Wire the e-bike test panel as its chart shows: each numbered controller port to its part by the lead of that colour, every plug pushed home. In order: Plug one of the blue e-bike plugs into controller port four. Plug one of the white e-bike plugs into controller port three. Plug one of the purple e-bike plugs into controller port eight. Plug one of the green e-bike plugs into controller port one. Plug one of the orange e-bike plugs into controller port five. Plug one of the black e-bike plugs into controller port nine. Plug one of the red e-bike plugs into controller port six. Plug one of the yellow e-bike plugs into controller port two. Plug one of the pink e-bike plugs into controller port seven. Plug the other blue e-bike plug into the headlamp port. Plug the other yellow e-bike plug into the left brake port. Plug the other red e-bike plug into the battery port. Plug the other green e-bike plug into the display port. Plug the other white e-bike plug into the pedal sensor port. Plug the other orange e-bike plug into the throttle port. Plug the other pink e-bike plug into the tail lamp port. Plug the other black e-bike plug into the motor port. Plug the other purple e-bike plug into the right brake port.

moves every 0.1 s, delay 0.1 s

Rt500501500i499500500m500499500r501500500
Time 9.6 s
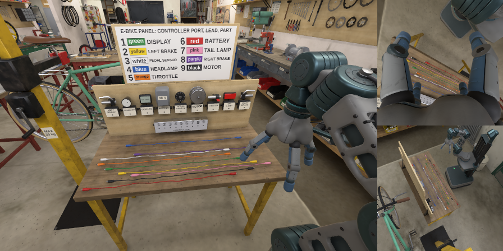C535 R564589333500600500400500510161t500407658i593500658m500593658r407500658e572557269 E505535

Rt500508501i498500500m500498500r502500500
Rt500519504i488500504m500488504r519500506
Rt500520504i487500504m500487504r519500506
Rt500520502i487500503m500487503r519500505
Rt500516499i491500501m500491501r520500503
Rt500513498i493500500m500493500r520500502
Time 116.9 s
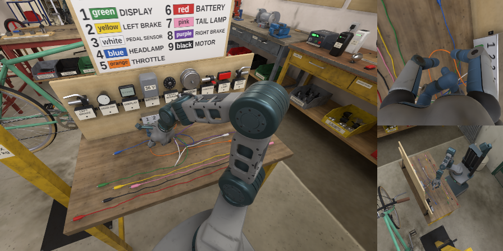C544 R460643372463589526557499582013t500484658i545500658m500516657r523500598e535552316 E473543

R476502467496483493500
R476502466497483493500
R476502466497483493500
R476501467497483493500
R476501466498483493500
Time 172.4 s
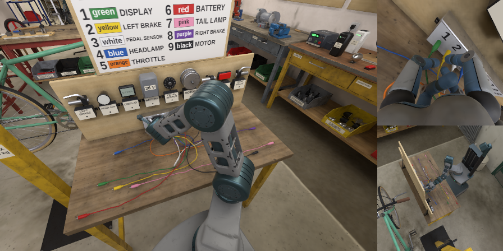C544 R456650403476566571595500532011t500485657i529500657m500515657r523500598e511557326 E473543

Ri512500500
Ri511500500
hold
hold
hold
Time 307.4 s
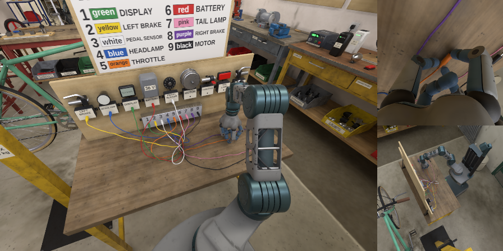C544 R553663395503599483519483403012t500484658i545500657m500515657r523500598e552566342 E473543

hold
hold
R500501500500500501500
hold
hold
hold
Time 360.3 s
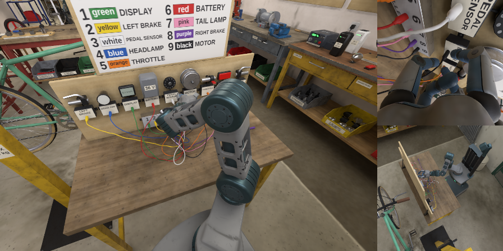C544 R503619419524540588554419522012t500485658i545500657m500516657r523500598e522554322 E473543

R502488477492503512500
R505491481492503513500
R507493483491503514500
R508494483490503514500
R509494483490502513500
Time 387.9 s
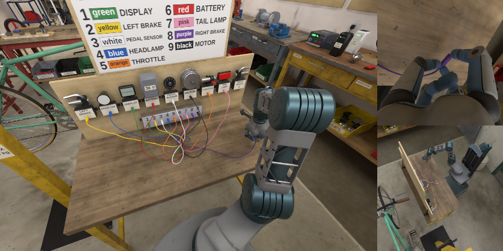C544 R586654388521596517597482483003t500490657i546500657m500511656r523500598e558554318 E473543

hold
hold
hold
hold
Ri493500502
hold
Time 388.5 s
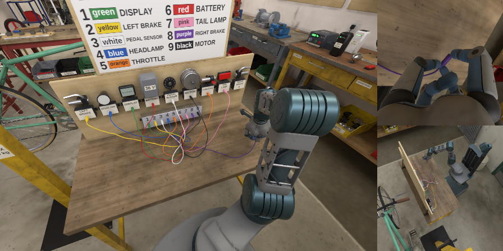C544 R586653388521596519597482484003t500490657i546500657m500511656r523500598e558554316 E473543

Ri493500502
Ri490500500
Ri489500500
Ri488500499
Ri488500498
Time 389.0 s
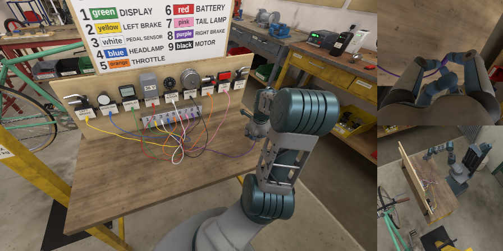C544 R586653388521596519597482484002t500490657i533500659m500511656r523500598e558554316 E473543

hold
hold
hold
R499498500
R498490499501499500500i497500500
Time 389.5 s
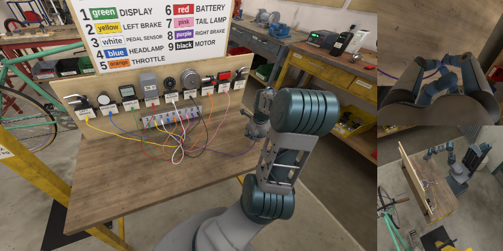C544 R586653388521596519597482483002t500490657i524500658m500511656r523500598e558554316 E473543

R496479500502498499500i498500500
R496471508504495496500i498500500e498497485
R496468518506492494500i497500500
R498471525508490492500
R499476528510488492500i497500499
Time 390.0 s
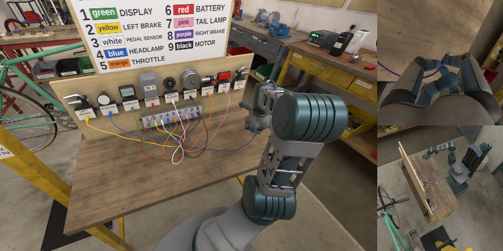C544 R584641393525593528597477491002t500490657i522500658m500511656r523500598e557553310 E473543

R500479530510487492500
R502479529511487492500
R501479529511487493500
R501479528511487493500
R502479527511487494500
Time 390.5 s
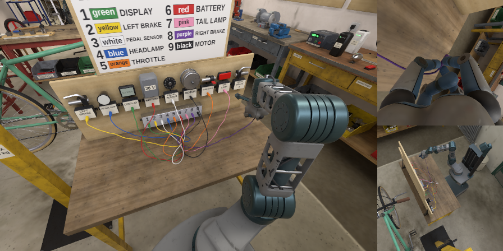C544 R585629409528582550593464507002t500490657i521500657m500511656r523500598e556552309 E473543

R501480528511487494500
R501480528511486495500
R501481528511486495500
R501483529510487495500
R499488531509489494500
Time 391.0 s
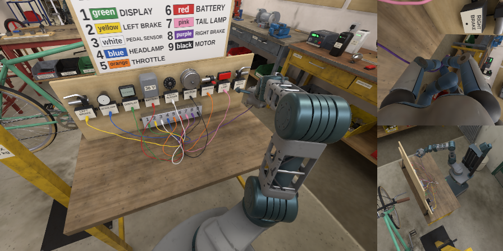C544 R585618424521568571585452521002t500490657i520500657m500511656r523500598e558553310 E473543

R495497532508492494500
R493504530506494494500
R491508528504497494500
R491511525503499494500
R491510522502500494500i502500500
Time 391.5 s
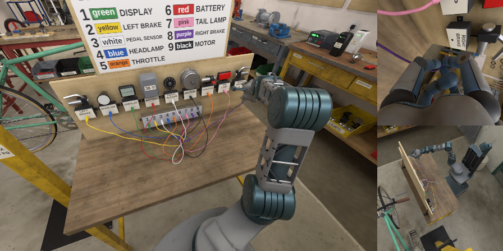C544 R582618440519558579576440525003t500490657i520500657m500511656r523500598e559555321 E473543

R493509518502500495500i503500500
R496505511
Ri501500500
hold
hold
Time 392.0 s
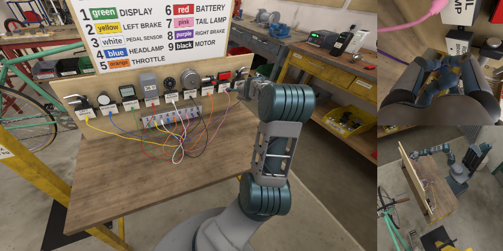C544 R580621447522555581573436524003t500490657i523500657m500511656r523500598e556558328 E473543

hold
R499500501499499499500
R499499502498498499500
R499499502497497499500
R500499502497497499500
R500499502497498499500
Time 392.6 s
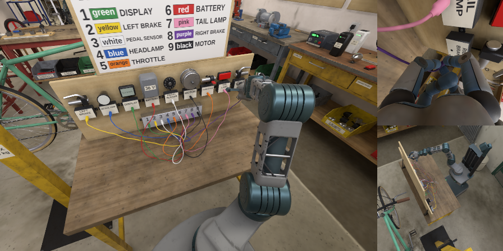C544 R579621447520557580571436528003t500490657i523500657m500511656r523500598e556558329 E473543

R499500502497497499500
R499499503497497499500
R501499502497497499500
R500499502497497498500
R499500502
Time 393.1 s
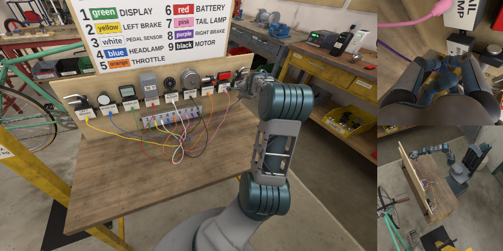C544 R579621448518561577568436535003t500490657i523500657m500511656r523500598e557558330 E473543

R499500502499499499500
hold
R500499500
hold
hold
R500500501500498500500
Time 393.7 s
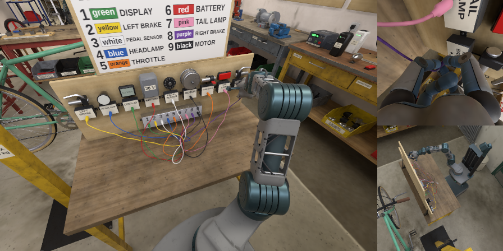C544 R579621449518562577567435537003t500490657i523500657m500511656r523500598e557559331 E473543

R500500501499497500500
R501500502499497500500
R500500503
R500500503
R499500503
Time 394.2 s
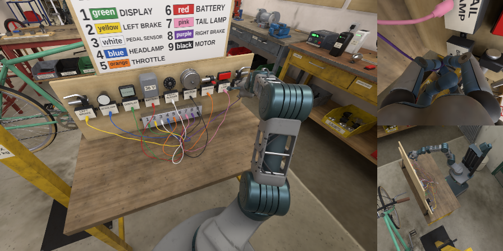C544 R579621450515563577565436540003t500490657i523500657m500511656r523500598e558559332 E473543

hold
hold
hold
R499500501
hold
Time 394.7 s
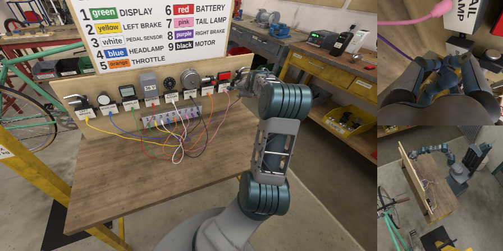C544 R579621450515563577565436540002t500490657i523500657m500511656r523500598e558559332 E473543

hold
hold
hold
hold
hold
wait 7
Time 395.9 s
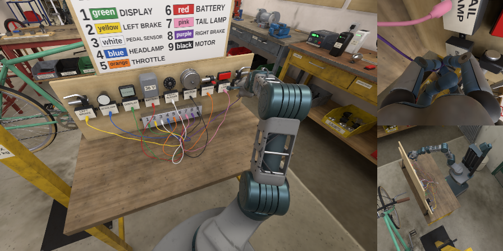C544 R579621451515563577565436540002t500490657i523500657m500511656r523500598e558559333 E473543

R501500499
R504500490
R507501479500500501500e508496481
R509502466498501502500
R509505459495503504500
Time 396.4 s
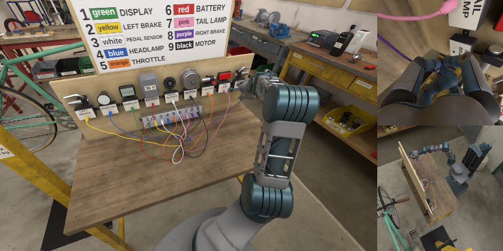C544 R581621445514563577566436540003t500490657i523500657m500512657r523500598e559558329 E473543

R504509458491506506500
R500513460488508508500
R498515462486508509500
R498515463486508509500
R498515463485508509500
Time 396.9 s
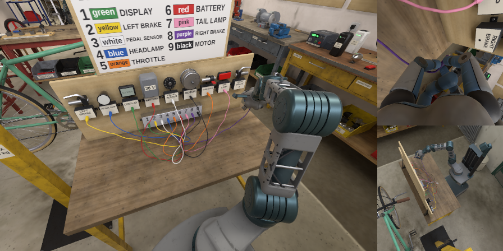C544 R582627423514577563578452541003t500490657i523500657m500512657r523500598e560554316 E473543

R498515463485508509500
R498515463485508510500
R498515462486507510500
R499516462486507510500
R499517462485506511500
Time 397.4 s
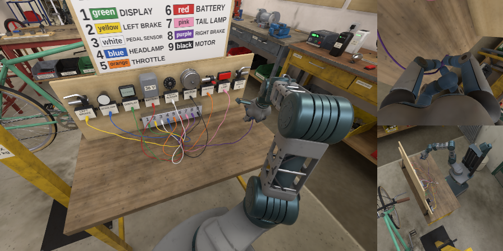C544 R580635403507591541589476538003t500490657i523500657m500512656r523500598e560553311 E473543

R498518464486505511500
R499521467487505510500
R499524476491503507500e510503503
R499526486494502504500e510504506
R500525493497501502500
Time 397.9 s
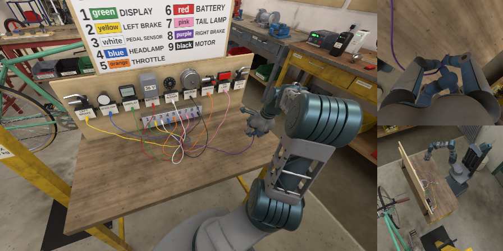C544 R579647387494598521594498534003t500490657i523500657m500512657r523500598e564554310 E473543

R500523498
R500520500
R500517500
R499511499
hold
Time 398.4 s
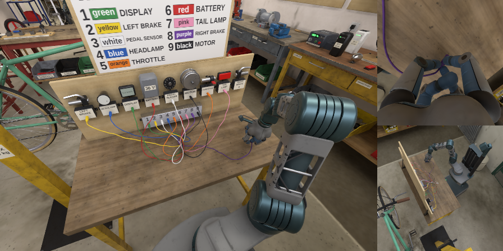C544 R579658386493598520594500533002t500490657i523500657m500512657r523500598e566556314 E473543

hold
hold
hold
Rt500497500i502500500m500502500
hold
Rt500497500m500502500
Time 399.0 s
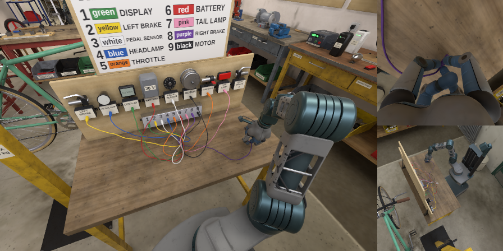C544 R579658386493598520594500533004t500489657i523500657m500512657r523500598e566556315 E473543

Rt500497500i502500500m500502500
Rt500497500i502500500m500502500
Rt500497500i502500500m500502500
Rt500497500i502500500m500502500
Rt500497500i502500500m500502500
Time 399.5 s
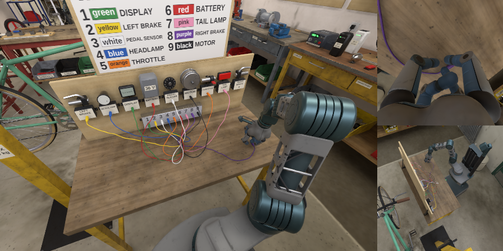C544 R579658386493598520594500533012t500484657i526500657m500515656r523500598e566556314 E473543

Rt500497499i502500499m500502500
Rt500497499i502500499m500502500
Rt500497499i502500499m500502500
Rt500497499i503500500m500502500
Rt500497499i504500500m500502500
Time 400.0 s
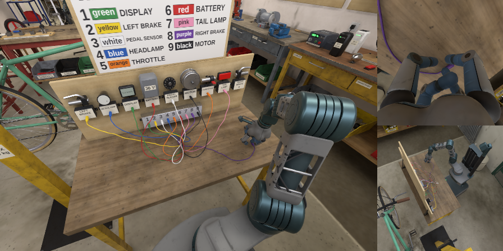C544 R579658386493598520594500533019t500480656i529500656m500518657r523500598e566556314 E473543

Rt500496500m500502500
Rt500495501i504500501m500502500
Rt500494501i504500501m500502500
Rt500494501i504500501m500502500
Rt500494501i504500500m500502500
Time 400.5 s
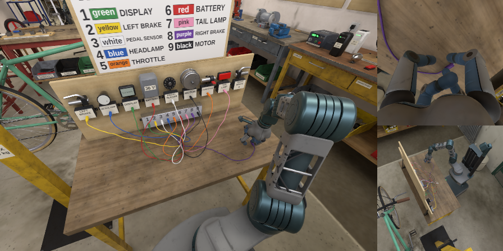C544 R579658386493598520594500533028t500473656i534500657m500520657r523500598e566556314 E473543

Rt500494501m500502500
Rt500494501i503500500m500502500
Rt500494500i504500500m500502499
Rt500494500i504500500m500502499
Rt500494500i504500500m500502499
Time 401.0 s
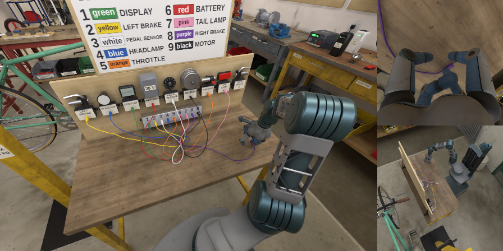C544 R579658386493598520594500533040t500464657i539500657m500523656r523500598e566556314 E473543

Rt500493500i504500500m500502499
Rt500493500i504500500m500503500
Rt500493500i504500500m500504500
R500498500499500500500i509500500m500513502
R500489501497500499500m500513502
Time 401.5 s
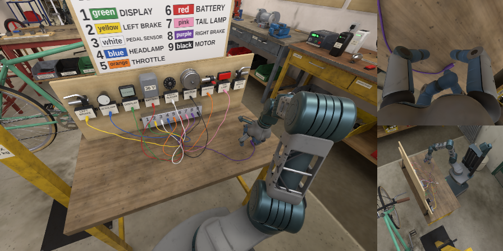C544 R579658386493598520594500533054t500454657i544500657m500527655r523500598e566556314 E473543

R500479502493500498500m500513502
R499472502491500497500m500513501
R499469502490500496500m500510500
R500471501490500496500m500507500
R500475502491500497500
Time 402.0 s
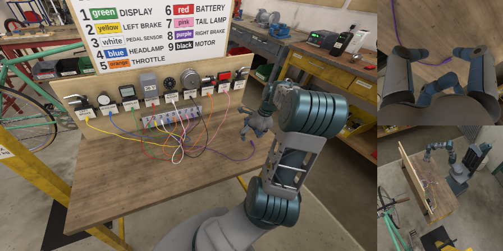C544 R579645386498600507594500533074t500453657i551500657m500545658r523500598e563555316 E473543

R500486501494500498500
hold
hold
R500500500
hold
Rt500514502i494500500m500493502
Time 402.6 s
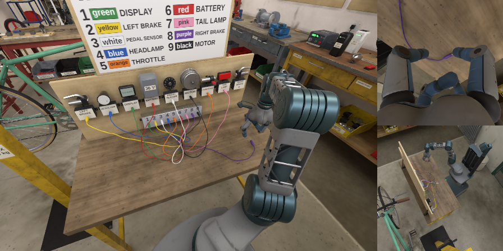C544 R579641386500600500594500533075t500453657i551500657m500547657r523500598e561555319 E473543

Rt500511504
Rt500512503m500493502
Rt500516500m500493502
Rt500519498m500493502
Rt500517497m500491501
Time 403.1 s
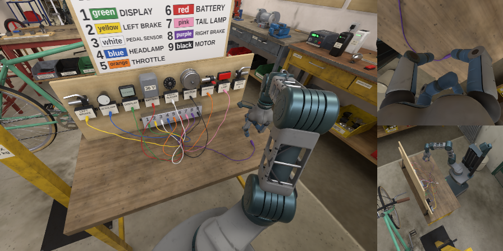C544 R579640386500600500594500533049t500471660i546500657m500539660r523500598e561555319 E473543

Rm500489500
Rm500488498
Rm500487497
Rm500487497
Rm500491498
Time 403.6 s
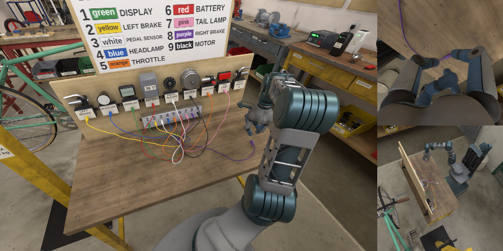C544 R579641386500600500594500533020t500484658i546500657m500523659r523500598e561555319 E473543

hold
hold
R503506500501503500500
R506514500502506501500
R509519499502508501500
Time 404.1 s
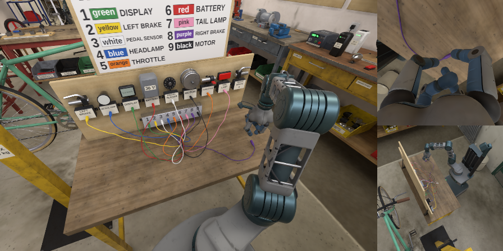C544 R580642386500600501595500531013t500484658i546500657m500516658r523500598e562555319 E473543

R510521498502509501500
R511523499503510500500
R511523499503510500500
R509519499502508500500
R507515499502506500500
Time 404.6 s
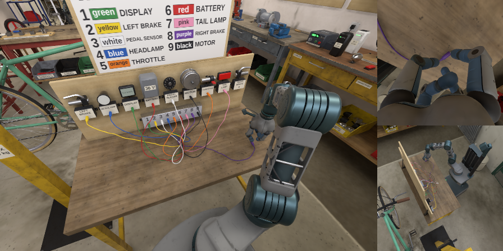C544 R585654386499600505599500514013t500484657i546500657m500516658r523500598e565557321 E473543

R504509499502504500500
hold
R500500500500500500500
hold
hold
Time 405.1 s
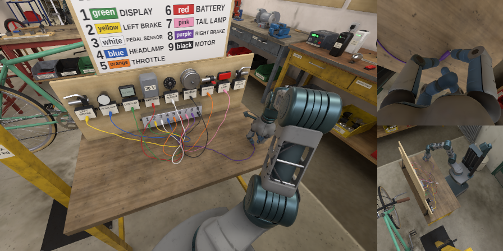C544 R587657386499600506600500510013t500484657i546500657m500516658r523500598e566557322 E473543

R499501500499500497500
R499503501498500495500
R498504501498500493500
R498505501498500492500
R497505501497500492500
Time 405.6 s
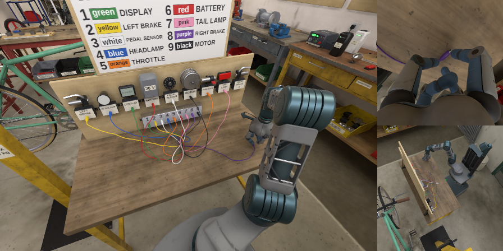C544 R587658386507600504599493510013t500484657i546500657m500516658r523500598e564557323 E473543

R498505501497501493500
R499506500498501494500
R500508500499500495500
R500508500
R499507501500500499500
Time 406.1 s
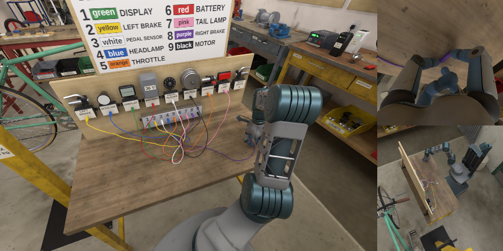C544 R586662386517599500598483510013t500484657i546500657m500516658r523500598e560558328 E473543

R500505500
Ri499500500
hold
hold
hold
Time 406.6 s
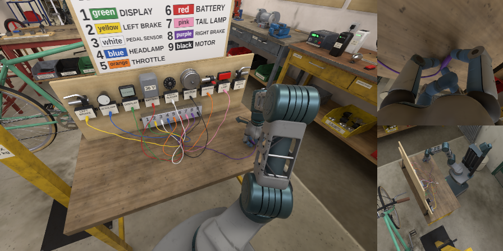C544 R586664386518598501598482509013t500484657i546500657m500516658r523500598e560558329 E473543

hold
hold
hold
hold
R500500499501500500500
hold
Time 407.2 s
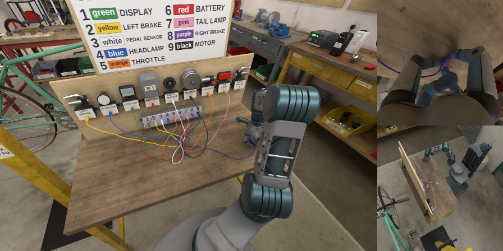C544 R586664386518598501598482509013t500484657i545500657m500516658r523500598e560558329 E473543

R500500499501500500500
hold
R500500501501500500500
hold
hold
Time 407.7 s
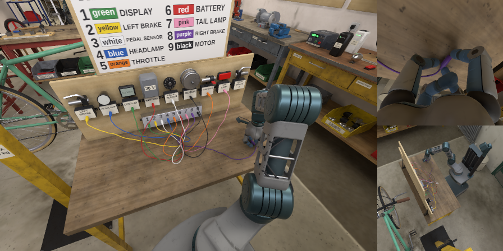C544 R586664386518598503598482509013t500484657i545500657m500516658r523500598e560558328 E473543

hold
Rt500502500m500498499
hold
hold
Rt500502500m500498499
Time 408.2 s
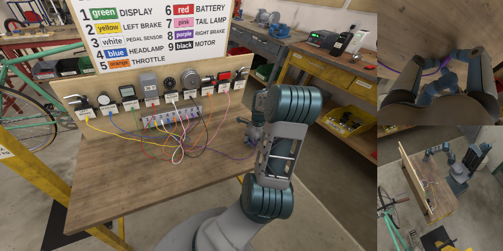C544 R586664386518598503598482509010t500486658i545500657m500515657r523500598e560558328 E473543

Rt500502500m500498500
Rt500503500
Rt500503499
Rt500503499m500498500
Rt500504498m500497499
